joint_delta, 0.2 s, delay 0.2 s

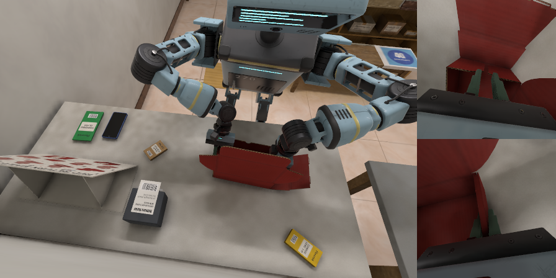R joints 143 25 -125 127 -129 68 -66, 498 -102 31, 59 1 -81, 2 -100 0, 10. L joints 144 30 -114 107 -76 73 -17, 489 126 76, 1 0 -100, 100 3 1, 24. Torso joints 317. Base. Camera 859 -68 770, -52 -10 -85, -22 98 1

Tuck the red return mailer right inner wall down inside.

R499501499501495498500499 L486486500491495493506501 B500500500
